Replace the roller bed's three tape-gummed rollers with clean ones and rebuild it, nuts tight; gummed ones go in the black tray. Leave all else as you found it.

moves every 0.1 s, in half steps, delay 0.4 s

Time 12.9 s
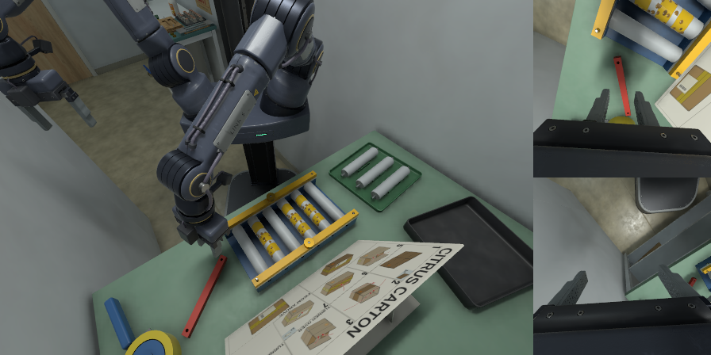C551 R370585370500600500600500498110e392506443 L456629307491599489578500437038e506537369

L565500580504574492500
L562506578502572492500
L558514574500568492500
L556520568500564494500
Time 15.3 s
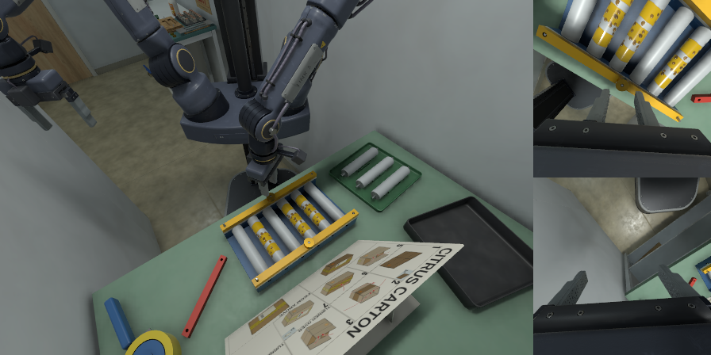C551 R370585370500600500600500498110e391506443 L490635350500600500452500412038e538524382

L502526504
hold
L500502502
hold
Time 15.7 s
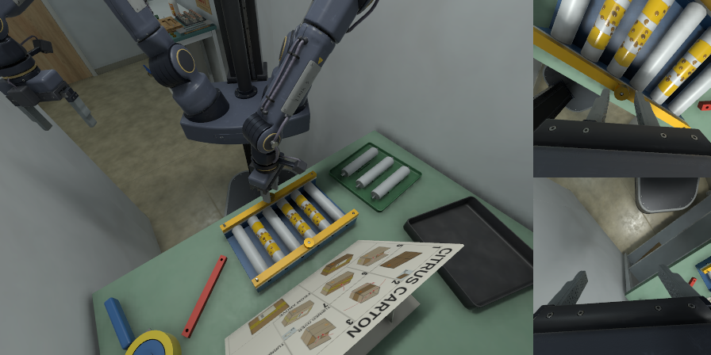C551 R370585370500600500600500498110e391506443 L491644349500600500452500412038e535528377

hold
L500498500500500500462
hold
hold
hold
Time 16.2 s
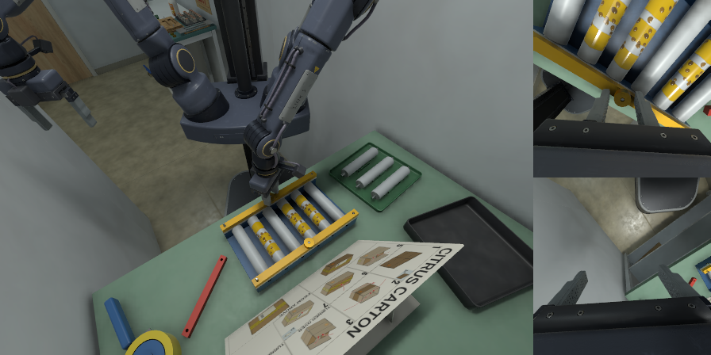C551 R370585370500600500600500498110e391506443 L491648350501600500452500412038e534529375

hold
hold
L502498502500494502500
L502498502500458502500
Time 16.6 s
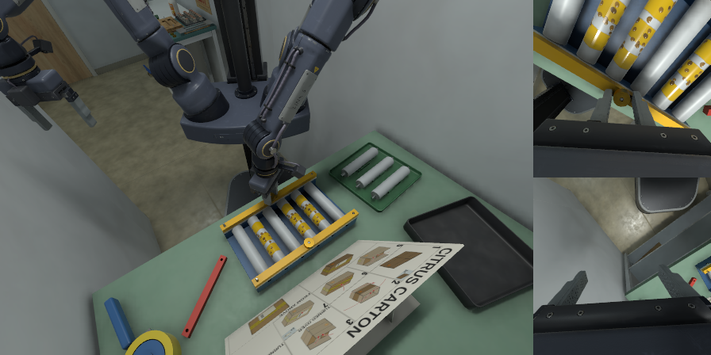C551 R370585370500600500600500498110e391506443 L490648350501600500452500412026e534529375

L502498502500418500500
L502498502500402498500
L500498500500400500500
L500498500500398500500
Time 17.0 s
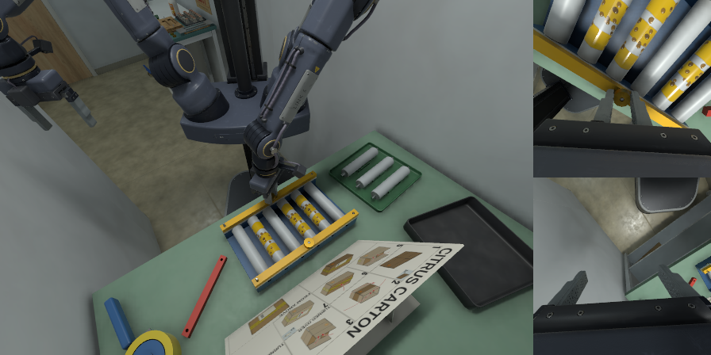C551 R370585370500600500600500498110e391506443 L490648350500600500457500410025e534529375

L500498500500400500500
L502498498500400500500
L502498498500400500500
L502498498500400500500
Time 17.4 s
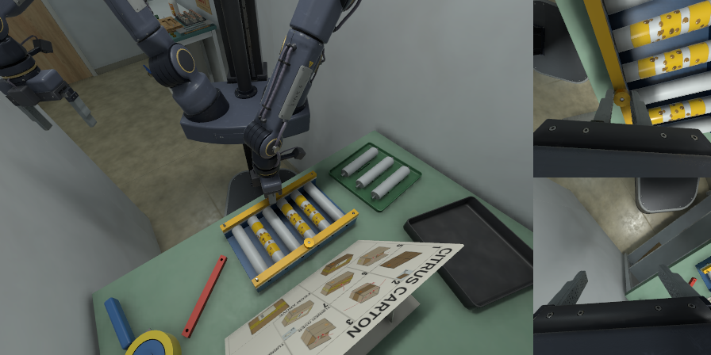C551 R370585370500600500600500498110e391506443 L490648350500600500530500404025e528526377

L502498498500400500500
L502498498500398500500
L502498496500398498500
L504498496500400498500
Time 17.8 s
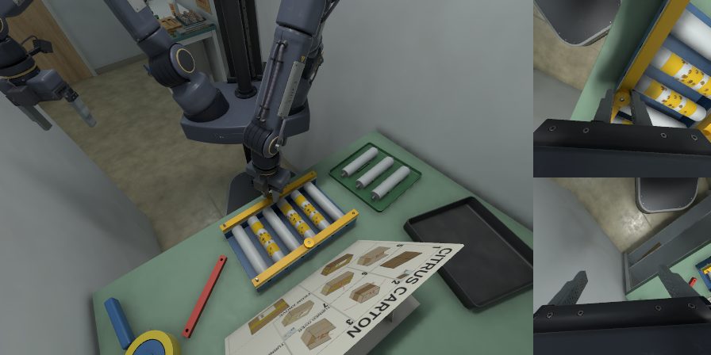C551 R370585370500600500600500498110e391506443 L490648350500600501588500452025e520523380

L504498496498398498500
L504498496498398498500
L504498496498396498500
L504498498498398498500
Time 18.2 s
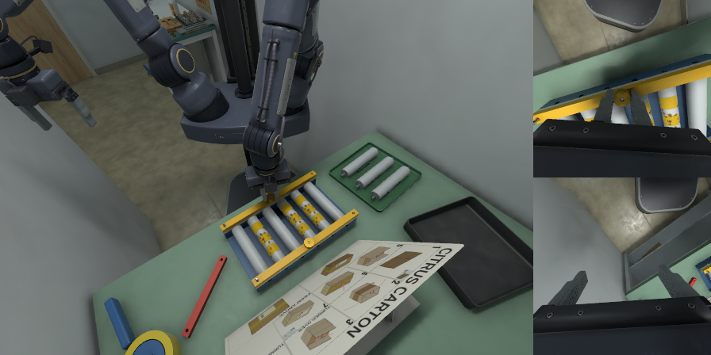C551 R370585370500600500600500498110e391506443 L490648350499600501596500527025e512521382

L506498498500400498500e462500513
L506498498500400498500
L506498498500406498500
L506498498500444498500
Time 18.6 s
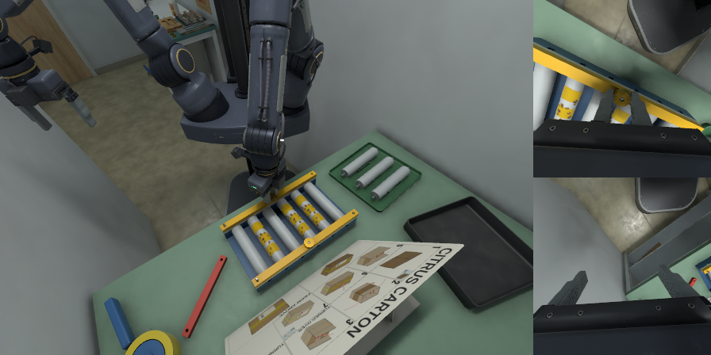C551 R370585370500600500600500498110e391506443 L490648350499600501558500582025e503521385

L506498498500482498500
hold
L506498498500500498500
hold
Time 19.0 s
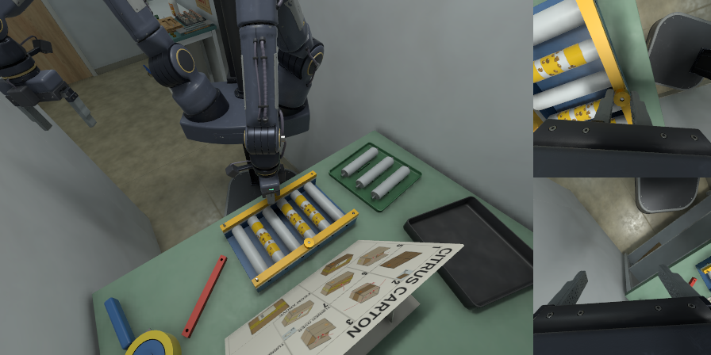C551 R370585370500600500600500498110e391506443 L490648350499600500482500598025e495521388

L502500502500500500500
hold
hold
hold
L502498502500500500500
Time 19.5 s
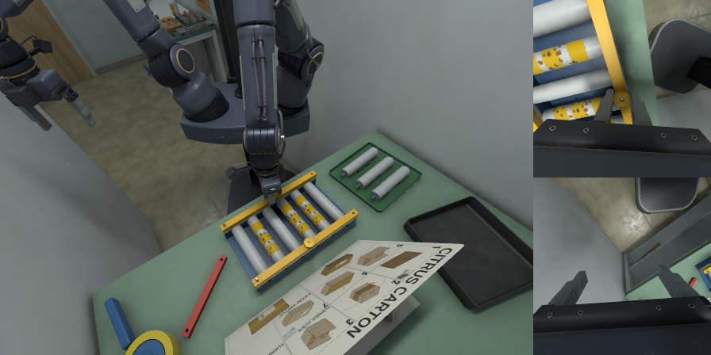C551 R370585370500600500600500498110e391506443 L490648350499600500478500597025e494521389

hold
hold
hold
L502498502500500500511
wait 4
L502500500500530500500
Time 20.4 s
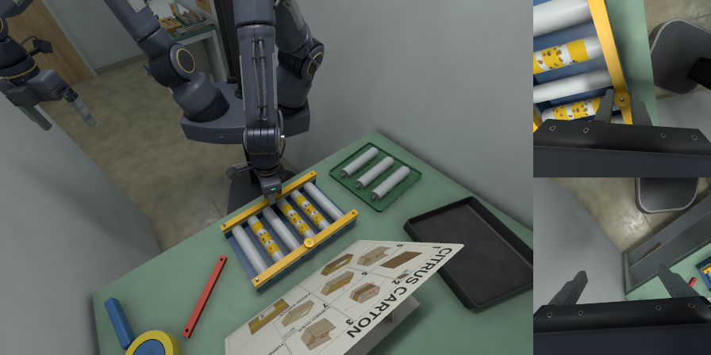C551 R370585370500600500600500498110e391506443 L490648350499600500477500597025e493521389

L504500500500574500500
L504498500498598500500
L504498500498604500500
L502498502500602500500
